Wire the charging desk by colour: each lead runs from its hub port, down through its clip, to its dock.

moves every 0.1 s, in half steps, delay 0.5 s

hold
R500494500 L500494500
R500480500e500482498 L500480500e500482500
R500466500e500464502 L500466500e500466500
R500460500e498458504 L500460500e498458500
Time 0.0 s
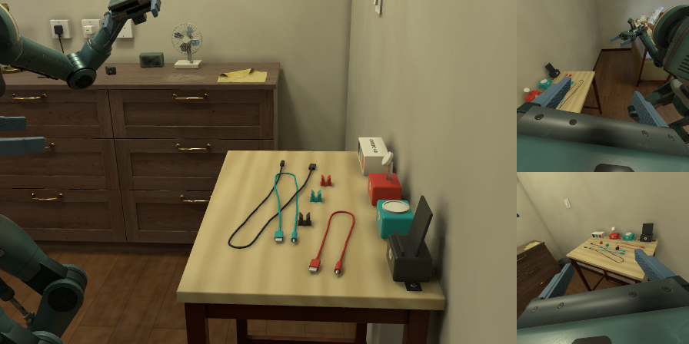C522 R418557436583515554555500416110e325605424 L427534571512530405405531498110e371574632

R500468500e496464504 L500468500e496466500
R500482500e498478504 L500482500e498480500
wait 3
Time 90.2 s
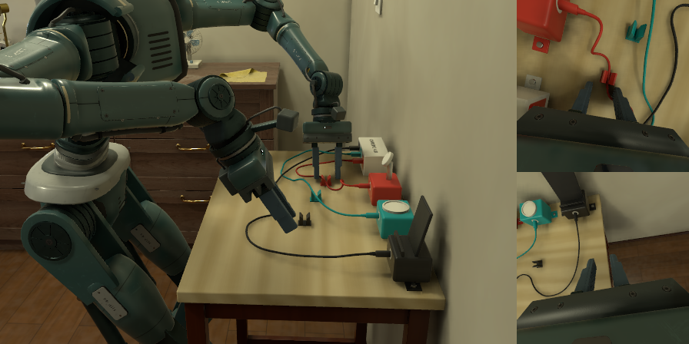C522 R512590424553585500499500400027e423532381 L539621537499593462400501503038e505533613

L489464531494500500500
L495478518496500500500
hold
hold
hold
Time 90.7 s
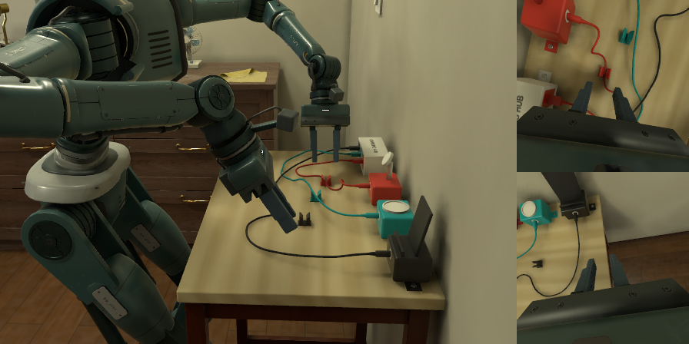C522 R512590424553585500499500400027e423532381 L538609542499591459400500503038e500527620

hold
hold
L498502500
hold
hold
hold
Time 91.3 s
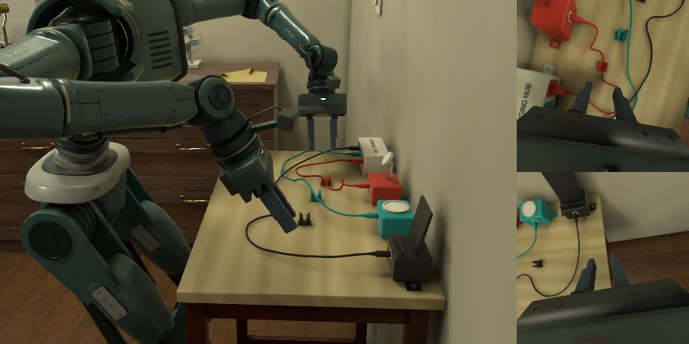C522 R512590424553585500499500400027e423532381 L537606544499591458400500503038e497526623

L491496480500494500482
L482490459500488500500
L475488437500484500500
L469488427500480500500
L467498427500480502500
L471510433500482502500
L480516451500488500500
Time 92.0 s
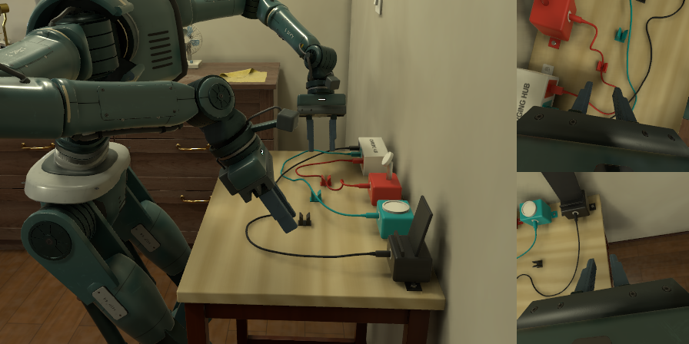C522 R513590424553585500499500400027e423532381 L535606541500591458400500500029e499525622

L485518469500494500500e517500471
L493510484e509498482
L500504496500498500500
hold
hold
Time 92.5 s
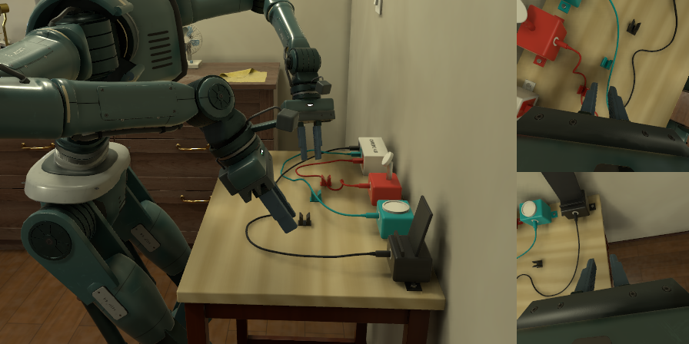C522 R512590424553585500499500400027e423532381 L528606523507591459401500484020e507522610

L500520498
L500542496
L500544498
L502532500
L500518500
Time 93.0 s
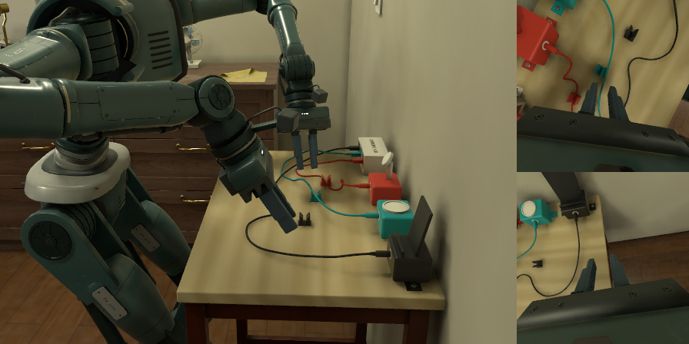C522 R512590424553585500499500400027e423532381 L527608520508591459402500481020e508522607

L500506500
hold
hold
L500500500500500500480
hold
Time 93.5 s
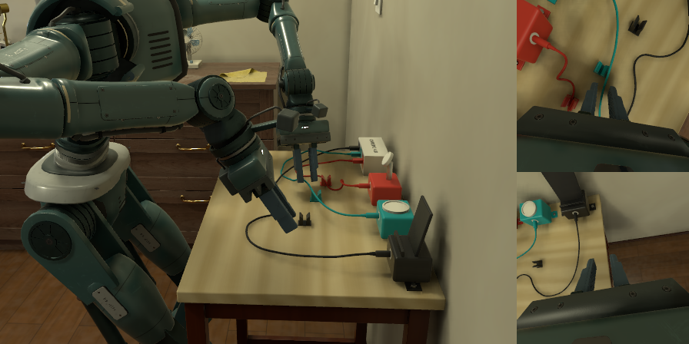C522 R512590424553585500499500400027e423532381 L527616519508591459402500481020e509528605

hold
hold
hold
hold
hold
hold
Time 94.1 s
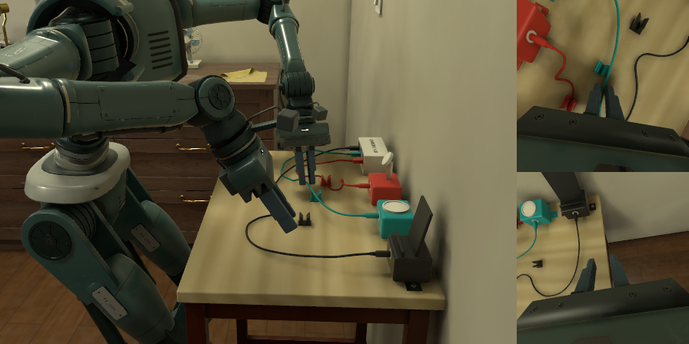C522 R512590424553585500499500400027e423532381 L527617519508591459402500481004e509528605

L504488500504506500500
L508478500510514500500
L512482497516518501500
L512494497518520501500
L514500497518522501500
L514502497518520501500
L510504498516516499500
